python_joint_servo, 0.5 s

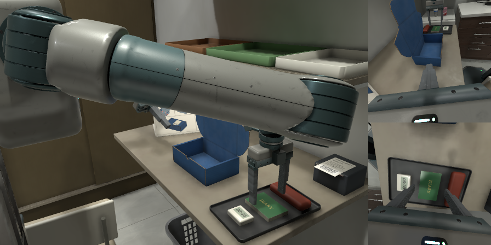R joints 74 37 -100 95 75 -71 -26, 600 -201 55, 0 1 -100, 100 -5 0, 99. L joints 55 75 -88 100 144 -36 -94, 524 331 127, 26 -78 -57, -95 -31 0, 0. Torso joints 909. Base. Camera 41 -753 581, 43 83 -35, 88 -48 -5
right.servo_j([1.292, 0.639, -1.747, 1.654, 1.307, -1.246, -0.449])
right.gripper.move(0.099)
left.servo_j([0.956, 1.307, -1.540, 1.748, 2.522, -0.623, -1.649])
left.gripper.move(0.000)
torso.move(0.909)
base.move(0.000, 0.000, 0.000)

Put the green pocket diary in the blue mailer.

right.servo_j([1.238, 0.618, -1.755, 1.597, 1.272, -1.202, -0.467])
left.servo_j([0.956, 1.307, -1.541, 1.748, 2.521, -0.622, -1.649])
